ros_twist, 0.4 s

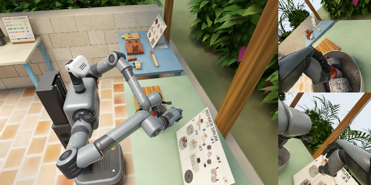R 568 -281 290, 41 29 -87, 71 50 50, 36, tips 17 20 123, 26 73 125, 6 73 125, -13 41 66. L 514 -58 140, -1 0 -100, -12 -99 0, 32, tips 17 -21 123, 26 -69 124, 6 -70 124, -13 -40 64. Base. Camera 325 -835 1011, 8 73 -67, 99 -13 -2

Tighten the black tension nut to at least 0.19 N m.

right_twist: {linear: {x: 0.000, y: 0.000, z: 0.000}, angular: {x: 0.00, y: 0.00, z: 0.00}}
right_gripper: {position: 0.036}
right_thumb: {thumb_x: 0.000, thumb_y: 0.000, thumb_z: 0.000}
right_index: {index_x: 0.000, index_y: 0.000, index_z: 0.000}
right_middle: {middle_x: 0.000, middle_y: 0.000, middle_z: 0.000}
right_ring: {ring_x: 0.000, ring_y: 0.000, ring_z: 0.000}
left_twist: {linear: {x: 0.001, y: -0.003, z: -0.002}, angular: {x: -0.02, y: 0.01, z: -1.53}}
left_gripper: {position: 0.017}
left_thumb: {thumb_x: 0.000, thumb_y: -0.004, thumb_z: -0.001}
left_index: {index_x: 0.000, index_y: 0.006, index_z: 0.000}
left_middle: {middle_x: 0.000, middle_y: 0.006, middle_z: -0.001}
left_ring: {ring_x: 0.000, ring_y: 0.000, ring_z: -0.012}
cmd_vel: {linear: {x: 0.000, y: 0.000}, angular: {z: 0.000}}
